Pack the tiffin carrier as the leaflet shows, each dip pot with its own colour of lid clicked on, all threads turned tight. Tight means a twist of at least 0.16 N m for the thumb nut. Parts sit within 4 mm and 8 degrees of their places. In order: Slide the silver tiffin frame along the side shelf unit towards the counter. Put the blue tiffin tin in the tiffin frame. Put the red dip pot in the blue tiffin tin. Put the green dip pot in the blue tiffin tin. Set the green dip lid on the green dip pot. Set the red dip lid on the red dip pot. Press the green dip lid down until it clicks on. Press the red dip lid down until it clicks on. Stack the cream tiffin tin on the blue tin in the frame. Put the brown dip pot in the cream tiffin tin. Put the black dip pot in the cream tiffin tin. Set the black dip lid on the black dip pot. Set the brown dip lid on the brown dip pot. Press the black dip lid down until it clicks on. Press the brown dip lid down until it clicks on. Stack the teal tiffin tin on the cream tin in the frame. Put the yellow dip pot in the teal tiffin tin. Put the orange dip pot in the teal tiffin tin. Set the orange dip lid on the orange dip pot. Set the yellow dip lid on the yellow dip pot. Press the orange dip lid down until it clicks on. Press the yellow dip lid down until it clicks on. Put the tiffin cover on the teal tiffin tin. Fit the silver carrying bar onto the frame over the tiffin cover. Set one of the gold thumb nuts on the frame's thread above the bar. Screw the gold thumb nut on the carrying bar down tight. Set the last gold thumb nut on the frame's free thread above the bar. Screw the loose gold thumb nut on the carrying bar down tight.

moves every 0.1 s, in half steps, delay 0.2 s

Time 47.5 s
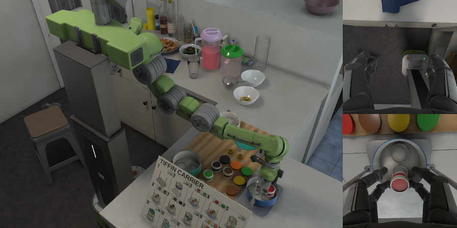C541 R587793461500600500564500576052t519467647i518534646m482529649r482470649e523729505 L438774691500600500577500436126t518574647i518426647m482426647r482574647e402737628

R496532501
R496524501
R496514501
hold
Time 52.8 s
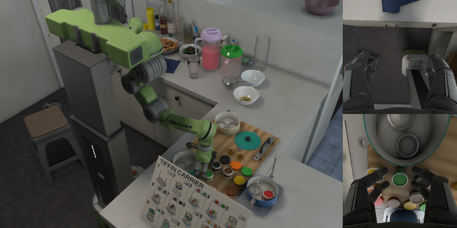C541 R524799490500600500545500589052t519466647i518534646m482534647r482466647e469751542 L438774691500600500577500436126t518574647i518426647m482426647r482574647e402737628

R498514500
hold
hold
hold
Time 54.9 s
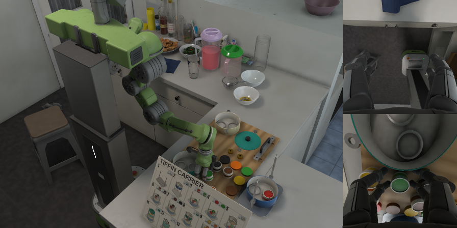C541 R524803490500600500545500589052t519466647i518534646m482529648r482470649e469753542 L438774691500600500577500436126t518574647i518426647m482426647r482574647e402737628

R498490498
R500478498
R500466498
R498462500
R498474500
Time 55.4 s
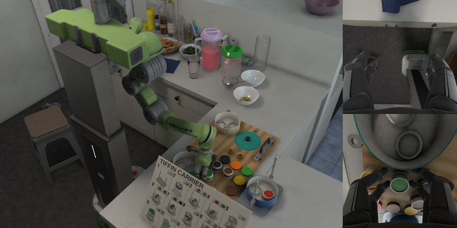C541 R524801490500600500545500589052t519466647i518534646m482528648r482470649e469752542 L438774691500600500577500436126t518574647i518426647m482426647r482574647e402737628

hold
hold
hold
R504474497500494500500
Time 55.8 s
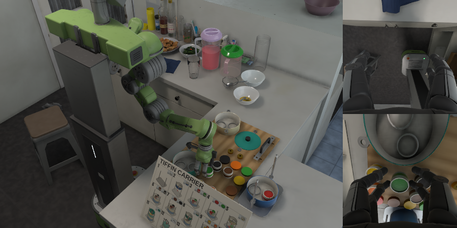C541 R524796490500600500545500589052t519466647i518534646m482528648r482470649e469750542 L438774691500600500577500436126t518574647i518426647m482426647r482574647e402737628

R509448494500484500500
R528440487500458500500
R547450480500430500500e543476463
R561460476500412500500e552484457
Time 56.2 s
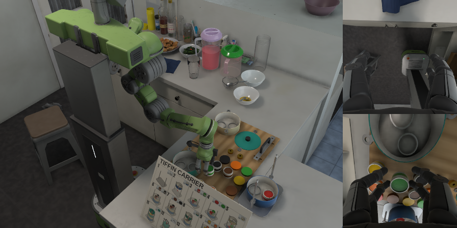C541 R525791490500600500541500591052t519466647i518534646m482528648r482470649e470747541 L438774691500600500577500436126t518574647i518426647m482426647r482574647e402737628

R563472474500408500500e552484459
R563480474500406500500
R563484474500406498500
R563484476500406498500e551482465
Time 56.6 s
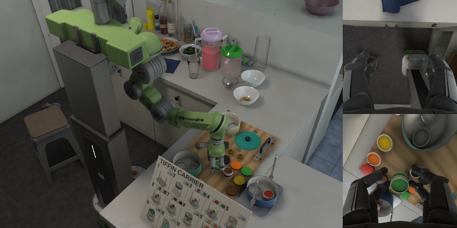C541 R538782485499600500477500597052t519466647i518534646m482528648r482470649e483741531 L438774691500600500577500436126t518574647i518426647m482426647r482574647e402737628

R561484476500406498500e552482467
R561486474500406498500e550474468 Le500502500
R563488474499408496500
R563490474499408496500
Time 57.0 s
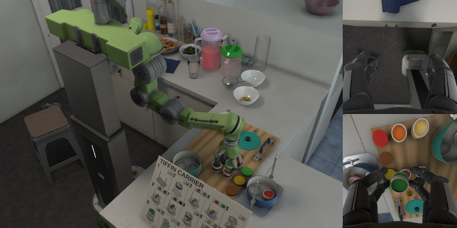C541 R551779480499600501422499562052t519466647i518534646m482528648r482470649e494735523 L438774691500600500577500436126t518574647i518426647m482426647r482574647e402737628

R561492474500408498500
R560494472500406498500
R562500470499406496500
R562508468499406496500
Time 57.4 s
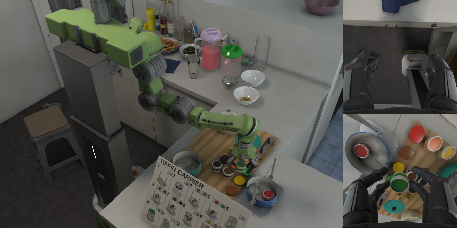C541 R564778475498600501400498501052t519466647i518534646m482528648r482470649e505728517 L438774691500600500577500436126t518574647i518426647m482426647r482574647e402737628

R559516466499410496500e552484469
R552532467499420496500e546494470
R542546471499436496500
R523542482497462496500
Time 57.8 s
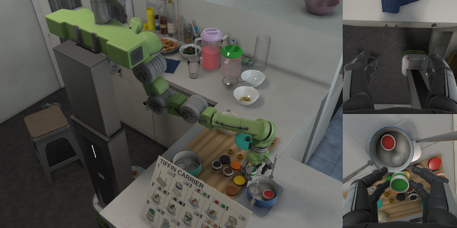C541 R576780469498600501416499446052t519466647i518534646m482528648r482470649e513724512 L438774691500600500577500436126t518574647i518426647m482426647r482574647e402738628

R507530493497486496500
R498516498
R496504499500500498500
hold
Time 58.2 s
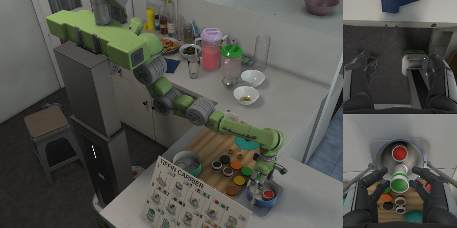C541 R582788465499600500436499423052t519466647i518534646m482528648r482470649e518725509 L438774691500600500577500436126t518574647i518426647m482426647r482574647e402738628

hold
R498512498501500496500
R497526496501500494500
R496536499501500496500
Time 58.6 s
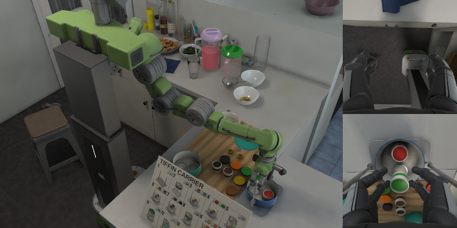C541 R582789465500600500436500423052t519466647i518534646m482528648r482470649e518725508 L438774691500600500577500436126t518574647i518426647m482426647r482574647e402738628

R496538499
R498536498
R498536498
R496530501
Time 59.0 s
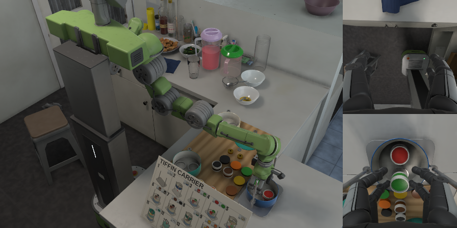C541 R582795465502600501436502423052t519466647i518534646m482528648r482470649e517729508 L438774691500600500577500436126t518574647i518426647m482426647r482574647e402738628

R496522501
hold
hold
R498502500m500497499
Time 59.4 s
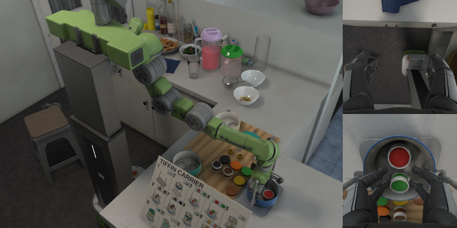C541 R582802465502600501436502423052t519466647i518534646m482528648r482470649e518731508 L438774691500600500577500436126t518574647i518426647m482426647r482574647e402738628

hold
Rm500504500r500500501
Rm500506500r500499500
Rm500506500
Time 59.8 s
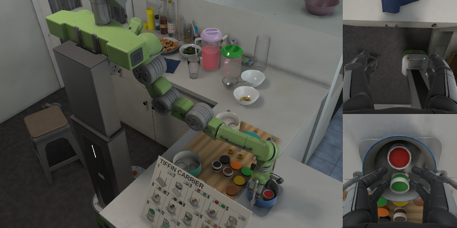C541 R582802465502600501436502423052t519466647i518534646m482528648r482470649e518731508 L438774691500600500577500436126t518574647i518426647m482426647r482574647e402738628

Rm500507500
Rm500505501
Rm500504501
Rm500503501
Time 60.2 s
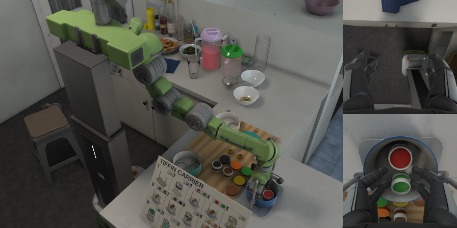C541 R582802465502600501436502423052t519466647i518534646m482532648r482470649e518731508 L438774691500600500577500436126t518574647i518426647m482426647r482574647e402738628

hold
hold
hold
R496470499
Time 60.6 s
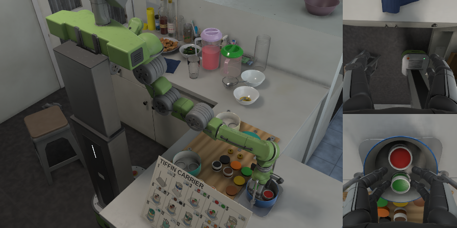C541 R582802465502600501436502423052t519466647i518534646m482533649r482470649e518731508 L438774691500600500577500436126t518574647i518426647m482426647r482574647e402738628

R494442501r500499501e496496503 Le500498500
R485430508500506500500r500499500
R476438524500514502500r500498499
R462452555500526502500r500497499
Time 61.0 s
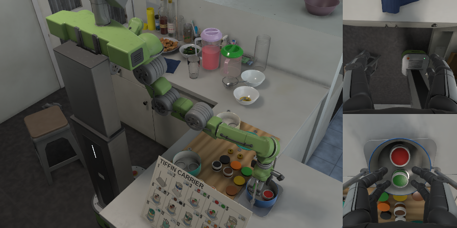C541 R581794465502600501435502424052t519466647i518534646m482535649r482469650e516731509 L438774691500600500577500436126t518574647i518426647m482426647r482574647e402738628

R455472586501536504500r500497499
R464500605501538504500r500498499
R482522604501534504500r500499499
R504548574503520504500
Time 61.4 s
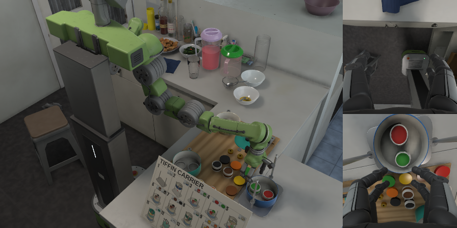C541 R573788480501600499420501440052t519466647i518534646m482535649r482466648e507735520 L438774691500600500577500436126t518574647i518426647m482426647r482574647e402738628

R518560538502506502500r500500499
R520550511502496502500r500501499
R512532500500494500500
R504512497
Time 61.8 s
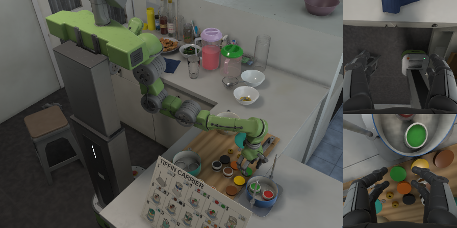C541 R576798490499600500416499447052t519466647i518534646m482535649r482466647e507741524 L438774691500600500577500436126t518574647i518426647m482426647r482574647e402738628

R498502500
hold
hold
R496514499t500498500i500502500m500501498r500497500
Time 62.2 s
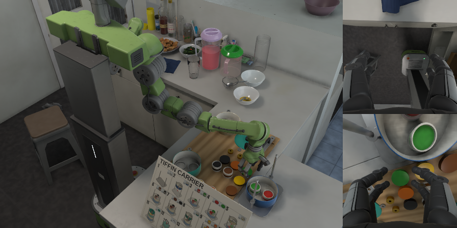C541 R577800490500600500416500445052t519466647i518534646m482535649r482467647e508742524 L438774691500600500577500436126t518574647i518426647m482426647r482574647e402738628

R496526499t500496500i500504500m500503498r500495500
R494530499
R498520498m500502499
R496512501i500501500
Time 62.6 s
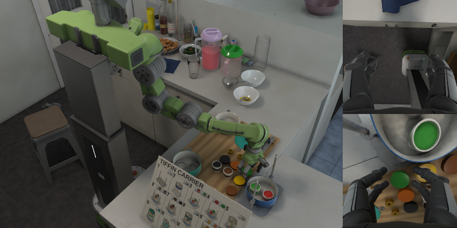C541 R576804490499600500416499445056t519464647i518536646m482536647r482464647e507743524 L438774691500600500577500436126t518574647i518426647m482426647r482574647e402738628

hold
hold
hold
hold
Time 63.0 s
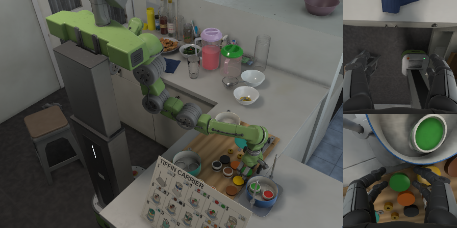C541 R576806490500600500416500445059t519463647i518537646m482537647r482462647e507744524 L438774691500600500577500436126t518574647i518426647m482426647r482574647e402738628

Rm500495500r500506500
Rm500497501r500503501
Rm500497501r500503501
Rm500497501r500503501
Rm500496500r500504500
Rm500496500r500504500
